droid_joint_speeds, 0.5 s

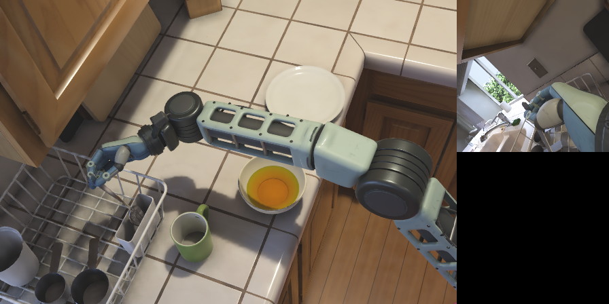R joints -37 36 7 62 87 57 -10, 744 603 239, -73 68 -7, 68 74 0, 0, tips 17 40 102, 18 50 103, 7 47 99, -10 62 102, -23 63 92. Camera 135 479 1117, 54 -12 -84, -38 -92 -11

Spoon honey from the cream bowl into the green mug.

[0.01, -0.09, 0.00, -0.12, -0.08, 0.03, 0.19, 1.00, 0.000, 0.000, 0.000, 0.000, 0.000, 0.000, 0.000, 0.000, 0.000, 0.000, 0.000, 0.000, 0.000, 0.000, 0.000]
